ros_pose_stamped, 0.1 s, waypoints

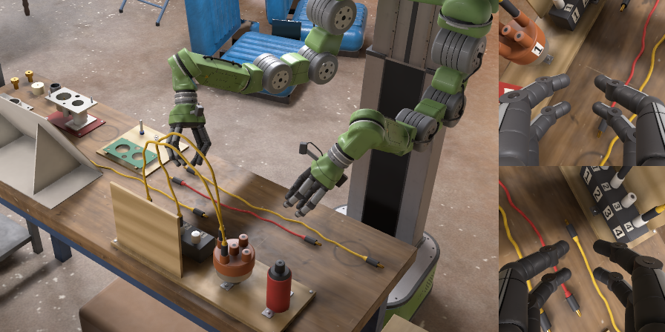R 673 -262 121, 48 41 -78, 85 -46 28, 26, tips 19 -21 147, 18 21 147, -18 21 147, -18 -21 147. L 671 68 138, 46 -42 -78, -86 -45 -25, 26, tips 18 21 147, 18 -21 146, -18 -21 147, -18 21 147. Base. Camera 1765 708 1192, -65 -46 -60, -59 81 1
right_pose: {position: {x: 0.6728, y: -0.2620, z: 0.1212}, orientation: {x: -0.786, y: -0.520, z: -0.332, w: 0.044}}
right_gripper: {position: 0.0261}
right_thumb: {thumb_x: 0.0186, thumb_y: -0.0212, thumb_z: 0.1467}
right_index: {index_x: 0.0184, index_y: 0.0209, index_z: 0.1469}
right_middle: {middle_x: -0.0184, middle_y: 0.0213, middle_z: 0.1467}
right_ring: {ring_x: -0.0184, ring_y: -0.0214, ring_z: 0.1469}
left_pose: {position: {x: 0.6711, y: 0.0676, z: 0.1377}, orientation: {x: 0.787, y: -0.521, z: 0.326, w: 0.054}}
left_gripper: {position: 0.0264}
left_thumb: {thumb_x: 0.0183, thumb_y: 0.0211, thumb_z: 0.1465}
left_index: {index_x: 0.0184, index_y: -0.0213, index_z: 0.1463}
left_middle: {middle_x: -0.0184, middle_y: -0.0211, middle_z: 0.1467}
left_ring: {ring_x: -0.0184, ring_y: 0.0213, ring_z: 0.1470}
base: {forward: 0.0000, left: 0.0000, turn_left: 0.000}

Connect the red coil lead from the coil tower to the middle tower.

right_pose: {position: {x: 0.6662, y: -0.2750, z: 0.1159}, orientation: {x: -0.776, y: -0.576, z: -0.256, w: 0.037}}
right_gripper: {position: 0.0263}
right_thumb: {thumb_x: 0.0186, thumb_y: -0.0209, thumb_z: 0.1473}
right_index: {index_x: 0.0184, index_y: 0.0213, index_z: 0.1471}
right_middle: {middle_x: -0.0184, middle_y: 0.0213, middle_z: 0.1470}
right_ring: {ring_x: -0.0184, ring_y: -0.0217, ring_z: 0.1471}
left_pose: {position: {x: 0.6606, y: 0.0724, z: 0.1283}, orientation: {x: 0.780, y: -0.571, z: 0.254, w: 0.046}}
left_gripper: {position: 0.0270}
left_thumb: {thumb_x: 0.0183, thumb_y: 0.0214, thumb_z: 0.1469}
left_index: {index_x: 0.0184, index_y: -0.0218, index_z: 0.1468}
left_middle: {middle_x: -0.0184, middle_y: -0.0220, middle_z: 0.1469}
left_ring: {ring_x: -0.0184, ring_y: 0.0212, ring_z: 0.1471}
base: {forward: 0.0003, left: 0.0005, turn_left: 0.000}
